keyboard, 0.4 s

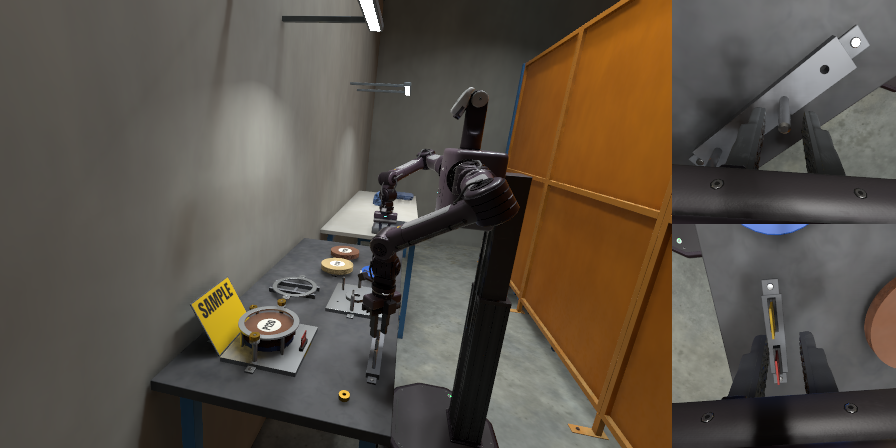R 268 468 1600, 0 100 0, -98 0 20, 25. L 167 555 892, 0 100 0, 83 0 55, 30. Base. Camera 624, 2 25 97, 100 -7 0

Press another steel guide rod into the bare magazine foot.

L> a1 f13
